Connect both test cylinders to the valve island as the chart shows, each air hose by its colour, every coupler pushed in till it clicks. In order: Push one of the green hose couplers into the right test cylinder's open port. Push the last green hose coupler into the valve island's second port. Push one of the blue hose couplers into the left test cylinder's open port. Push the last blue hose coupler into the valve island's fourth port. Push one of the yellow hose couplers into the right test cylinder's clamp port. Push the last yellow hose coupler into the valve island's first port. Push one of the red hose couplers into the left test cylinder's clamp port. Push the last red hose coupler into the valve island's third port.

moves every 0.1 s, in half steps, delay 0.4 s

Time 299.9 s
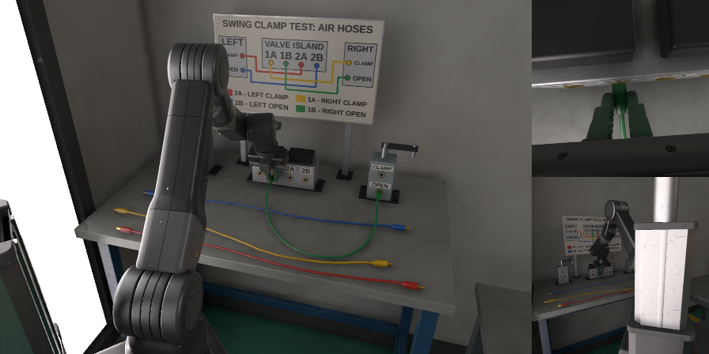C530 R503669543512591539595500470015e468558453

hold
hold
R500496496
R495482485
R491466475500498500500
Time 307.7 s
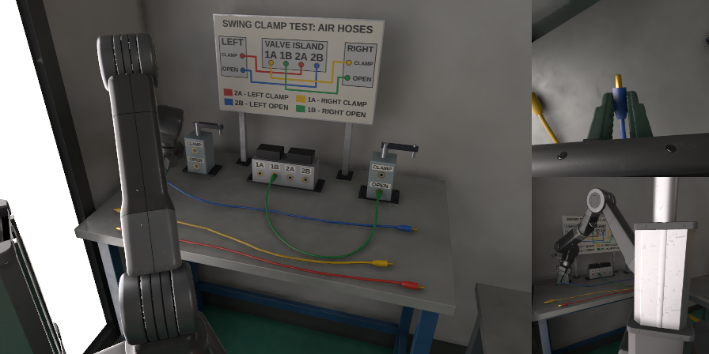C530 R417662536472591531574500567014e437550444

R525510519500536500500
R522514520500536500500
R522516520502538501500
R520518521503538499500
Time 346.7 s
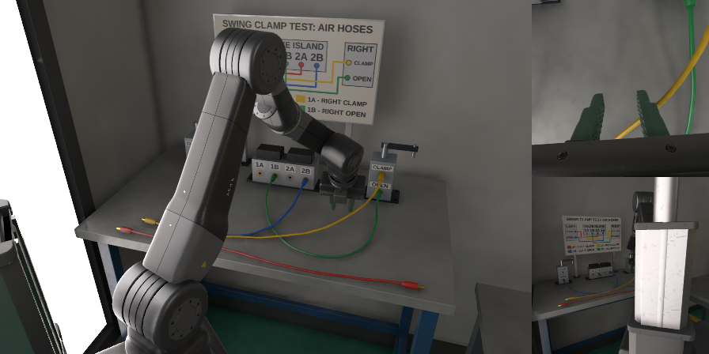C530 R550666496512591540596500473036e492547430

R460478497500494500500
R441466497500486500500
R430460497500478500500
R415456498502472501500
R401456499499468502500
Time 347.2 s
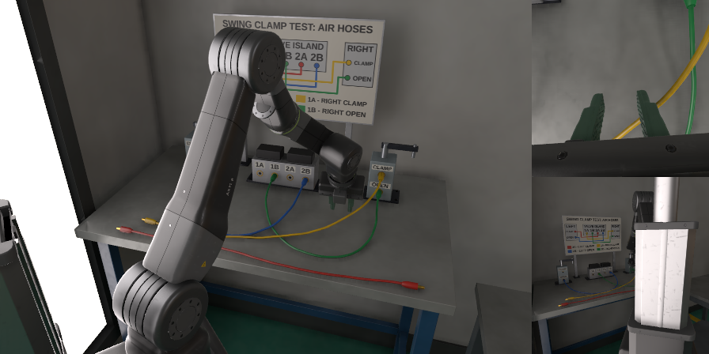C530 R547665496511591540597500474036e489545428

R395460498499464502500
R390468498500464500500
R389474498500464500500
R387478497499464502500
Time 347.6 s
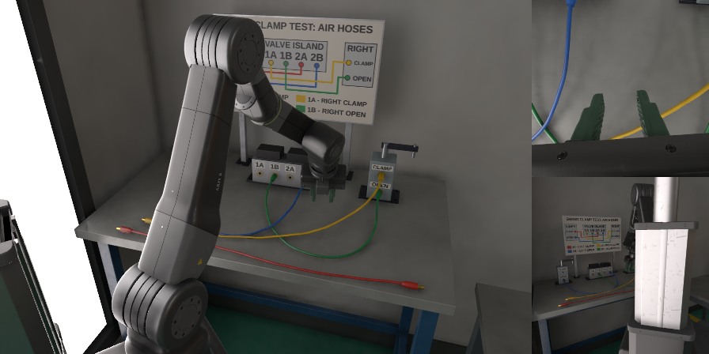C530 R531656496504591542600500492036e479539421

R387486497499464502500
R386490499502464501500
R384494498501464503500
R385498496499464502500
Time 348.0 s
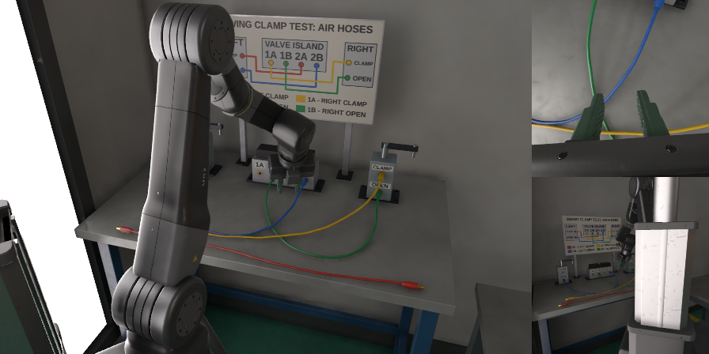C530 R507650496493591541598499518036e469534414

R387502497500464500500
R388506500500464500500
R388512500499464502500
R390518500499464502500
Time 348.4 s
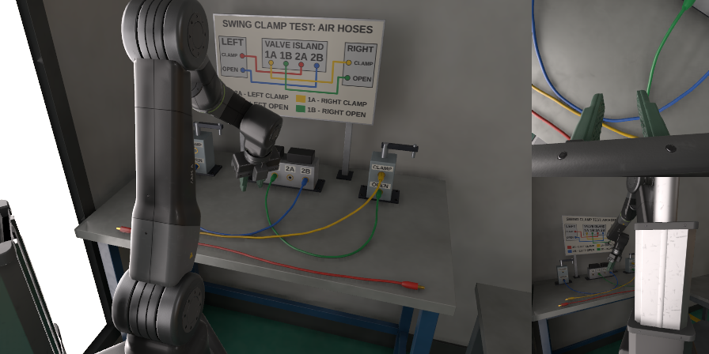C530 R482648496482591538590500544036e461532411

R392524499501464503500
R392530499501464503500
R398538501500466500500
R407542501500468500500
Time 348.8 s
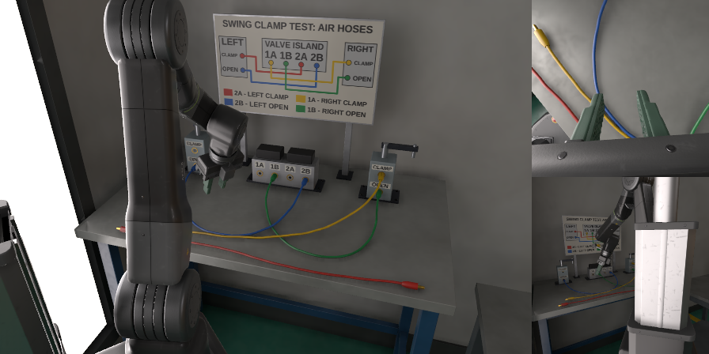C530 R457650496473591531575500566036e455532413

R422542501499474502500
R436536502501480503500
R454530503501486503500
R468522500
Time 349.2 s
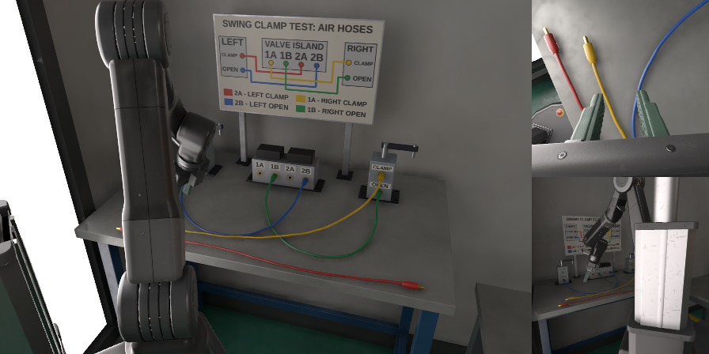C530 R434658496466591523555500584036e448536421

R483510500500498500500
R494502498
hold
hold
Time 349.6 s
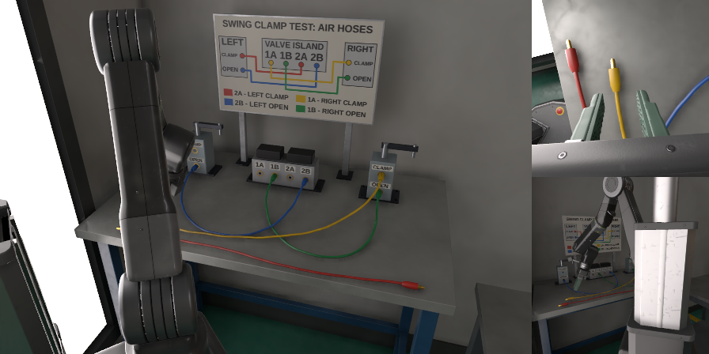C530 R421665496462591518543500590036e443539428

hold
hold
R503498499
hold
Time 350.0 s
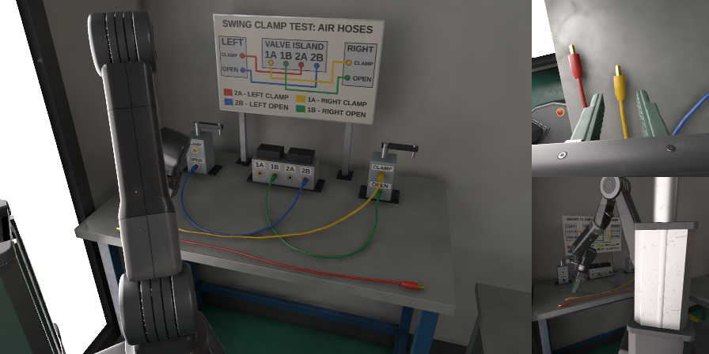C530 R420666496462591518543500590036e442539428

R503498499
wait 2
R496512500500498500497
R490526503500498500490
R488532504500498500500
R488532502
R488528502500498500500
R490524503
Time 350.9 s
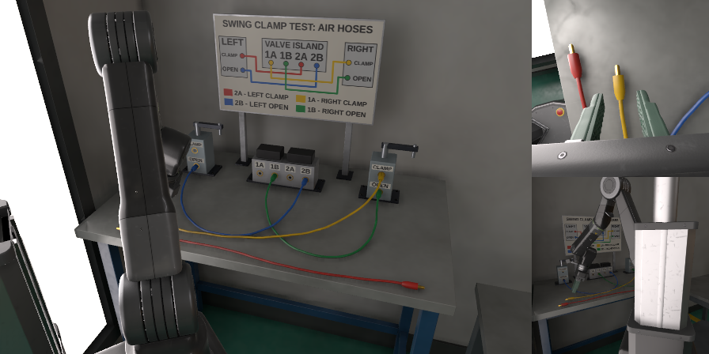C530 R419668497462591517542500591036e442541430

R493520501
R496514500
R497506501502500501505
hold
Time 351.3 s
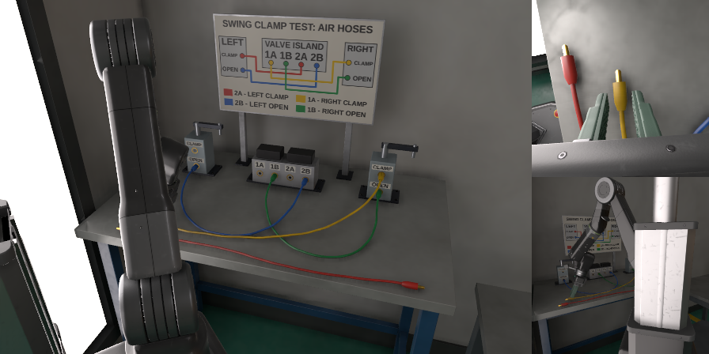C530 R416675498462591517541500591026e439544436

hold
R501498498500500500474
hold
hold
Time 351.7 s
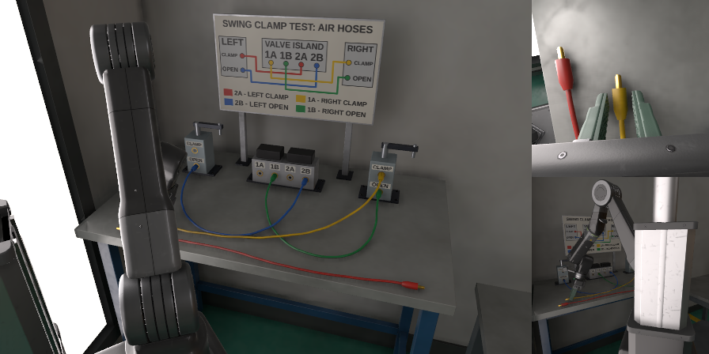C530 R415678498462591517541500591026e438545437

hold
hold
hold
hold
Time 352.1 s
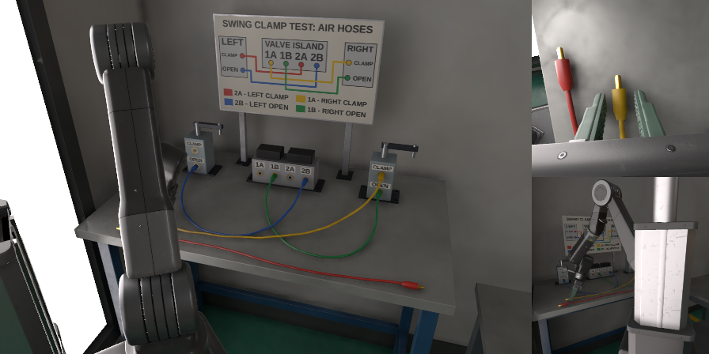C530 R415677498462591517541500591031e438545437

hold
R511480494
R521462491500504500500
R532450496500514500500
R540450501500524500500
R553452507500532500500
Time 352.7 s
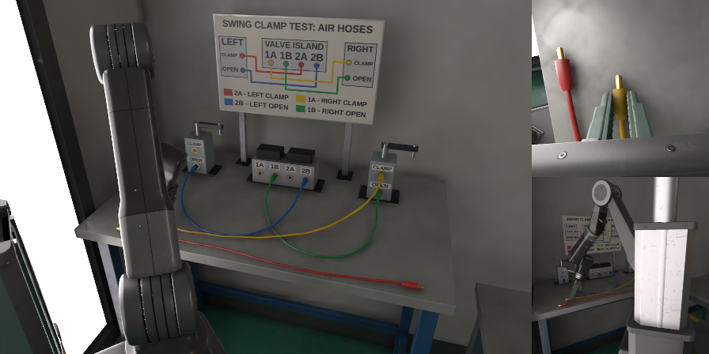C530 R415677498462591517541500591015e439544436

R562456512500536500500
R566458518500536500500
R571464522500538500500
R573472521500538500500
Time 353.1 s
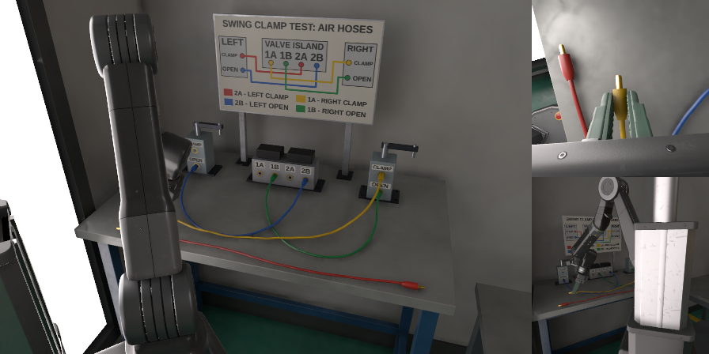C530 R423667498464591522552500585015e444539427

R575478522501538498500
R577488523501538498500
R579496524500538500500
R579502524500538500500
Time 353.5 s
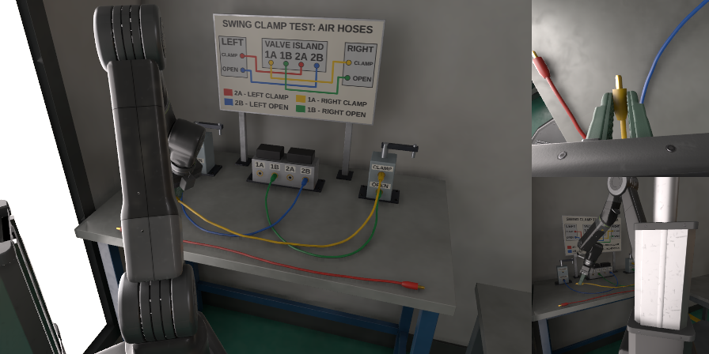C530 R438659502471591531574501567015e449536421

R577508523501540498500
R574514526501538498500
R571516531501538498500
R568518539500538500500
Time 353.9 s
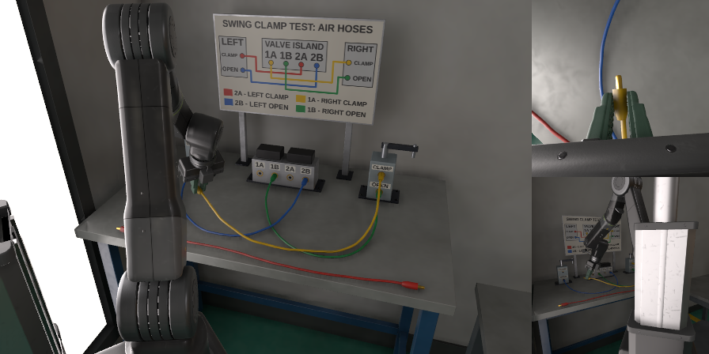C530 R455656507481591538590501543015e454536423

R564520545500538500500
R554524552501538498500
R546524558501538498500
R539522559501536498500
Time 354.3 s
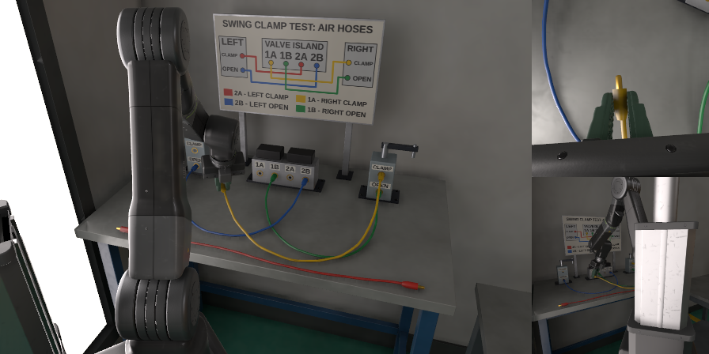C530 R471660514493591541599500516015e457540430

R535520557503534499500
R530516553503526499500
R525510549500516500500
R518506542
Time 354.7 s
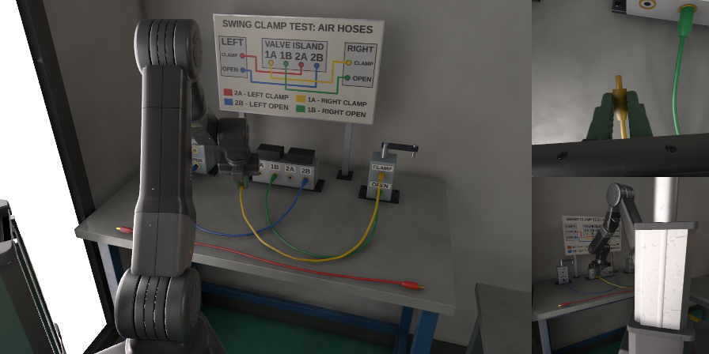C530 R482665526505591541599500487015e459547442

R509502530
R504498512
R502498501
hold
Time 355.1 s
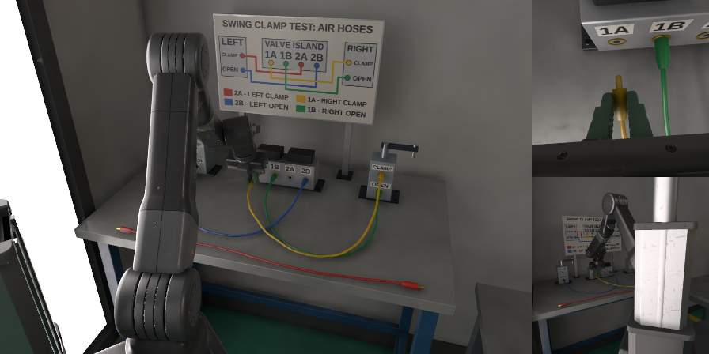C530 R489669538512591540596500471015e460554450

hold
hold
hold
R497496497
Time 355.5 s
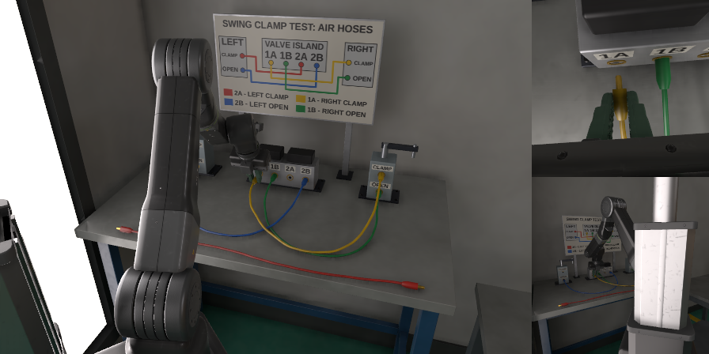C530 R490669541512591540596500471015e461555452

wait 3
R500498504
R502500512
R505500515
R505498513
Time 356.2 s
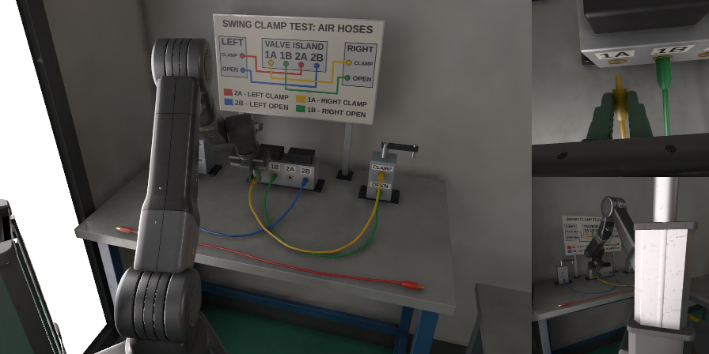C530 R489669541512591540596500471015e461555451

R504498512
R504498512
R505498513
R505500515
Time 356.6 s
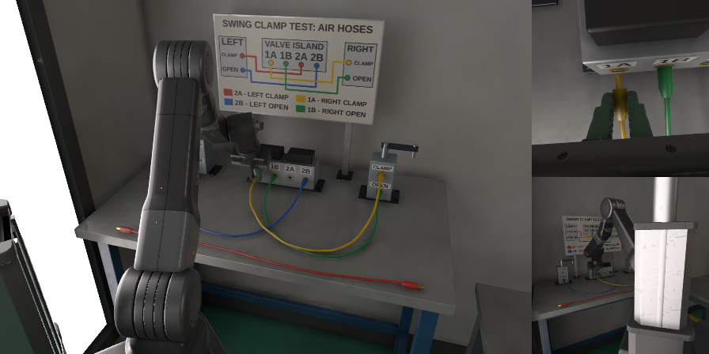C530 R490669544512591540596500471015e461556453

R504500517503500499500
R504500517
R505500519
R505500519
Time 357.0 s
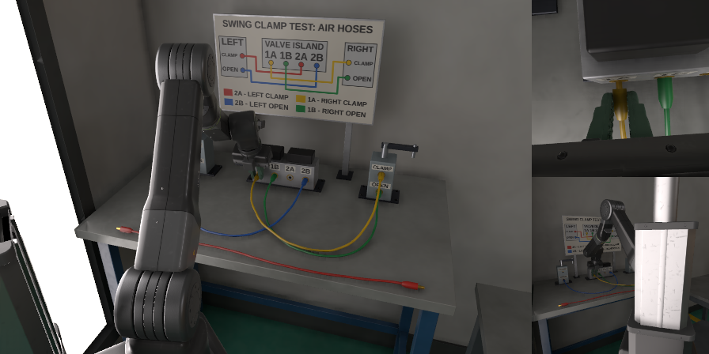C530 R491669547512591539596500471015e462558455

hold
hold
R501500507
R500500500504500500516
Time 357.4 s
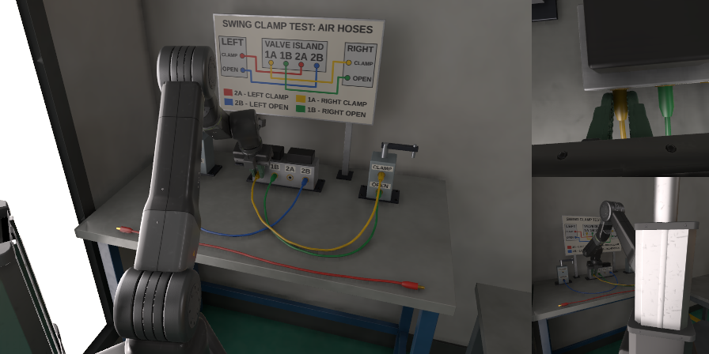C530 R492669548513591539596499470015e462559456

R498500499
hold
hold
hold
R501498498500500500500
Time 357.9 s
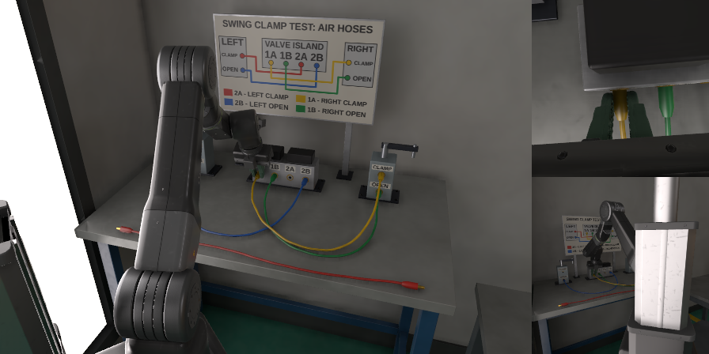C530 R492669548513591540595500470015e462559456

R500494496
R495482485
R491466475500498500500
R487452464500490500500
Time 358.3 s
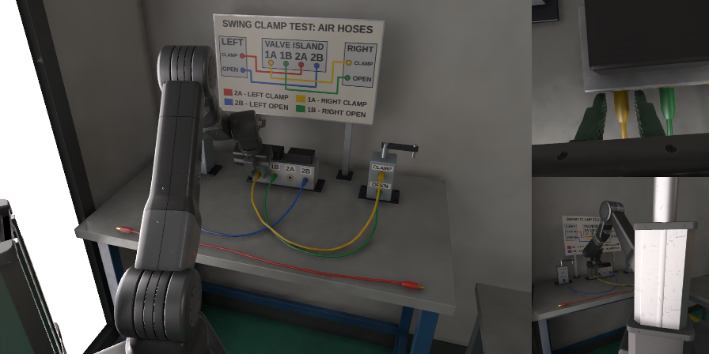C530 R491669549513591540596500470031e462559456

R479448457500482500500
R466446451500474500500
R454450449500468500500
R443460449500464500500
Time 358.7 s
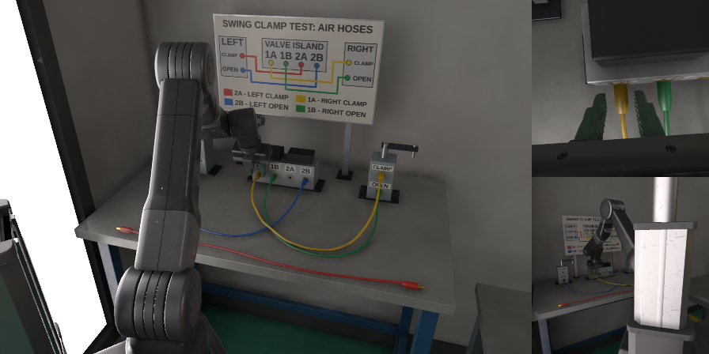C530 R490664545512591540596500472031e461554450

R434470449500464500504
R430476450499464502500
R430482450499464502500
R428488449500464500500
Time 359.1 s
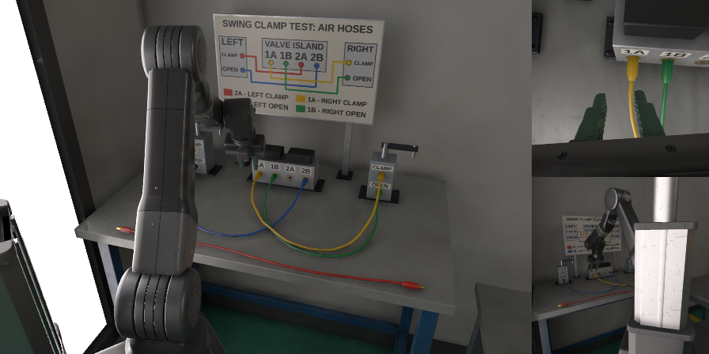C530 R482654535504591542600500492031e458544438

R426492448500464500506
R426494448499462502500
R428494449499462502497
R427496451498464499500
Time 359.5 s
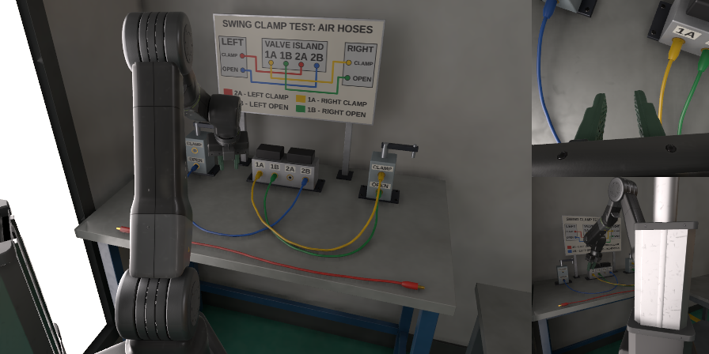C530 R467649524492591542598500520034e455538427

R427500451498464499500
R427502451499464502500
R428506449499464502500
R427512451500464500500
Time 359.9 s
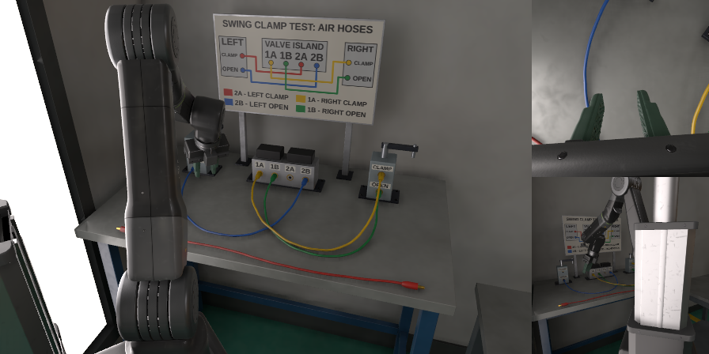C530 R451648514481591538589500546037e451535420

R429518452500464500500
R430522454499464502500
R432530455499464502505
R436536461499464502500
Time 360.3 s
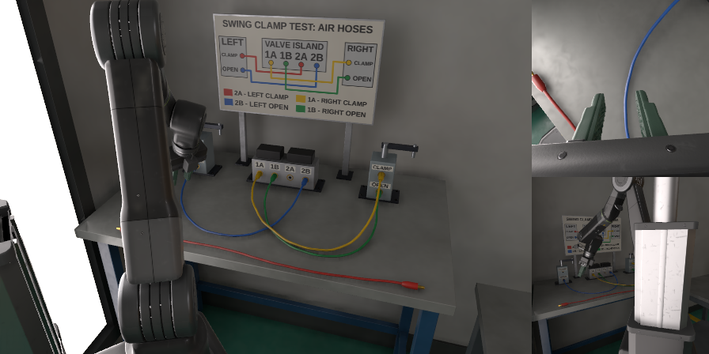C530 R434649503472591531573500568034e448533415

R441538465499466502500
R449538471500472500500
R459536474500478500500
R469532481500486500497
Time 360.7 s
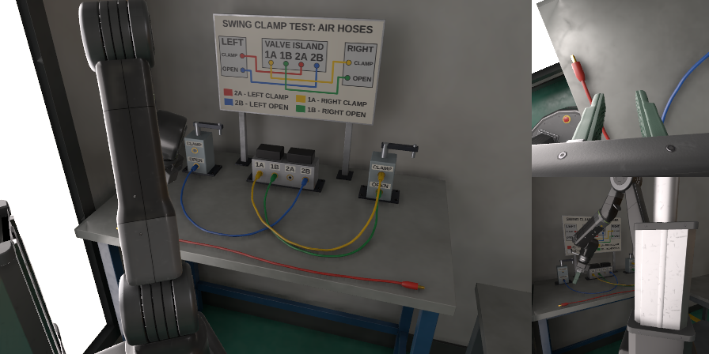C530 R419655493464591522552500586034e443534417

R477524486499492502500
R489512491
R497502497
hold
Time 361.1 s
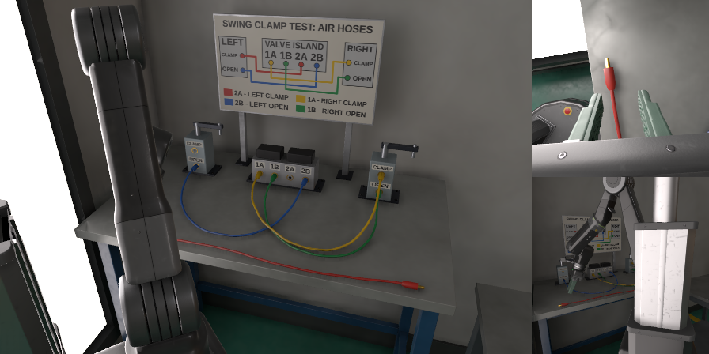C530 R408664488461591514534500594039e438537422

hold
hold
hold
hold
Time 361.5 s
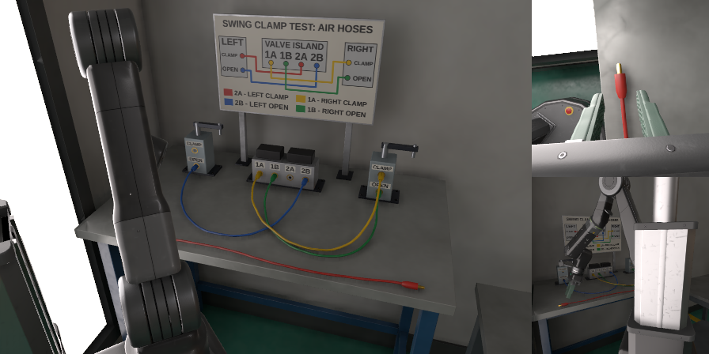C530 R406666486460591513532500595036e437538423

hold
R502500501
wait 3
R496510498500500500497
R491524501500500500490
R488532504
R486532503
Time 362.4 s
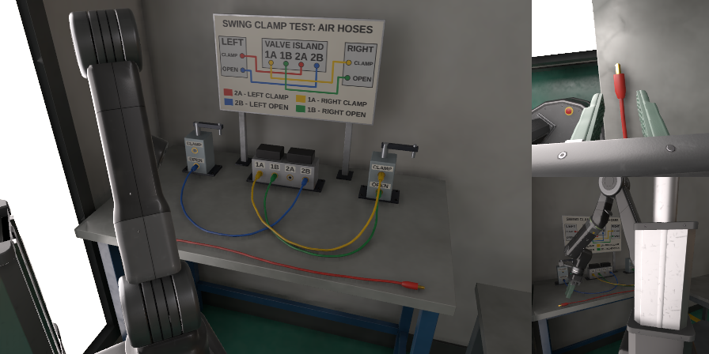C530 R406666487460591513532500595036e437538423

R488528502500500500494
R491524501
R494518500
R494512500
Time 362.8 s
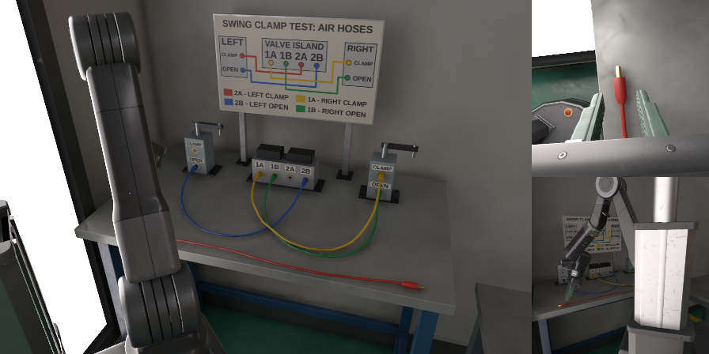C530 R404672487460591513532501595026e434541429

R497506501
R500502500
hold
R501500498502500501472
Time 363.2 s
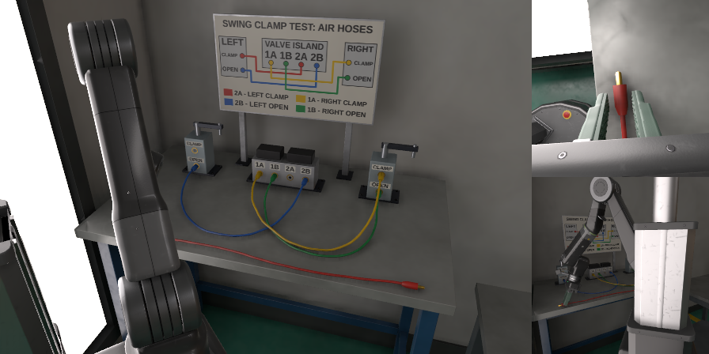C530 R401677488460591513532501595028e432544432

hold
hold
R503498499
hold
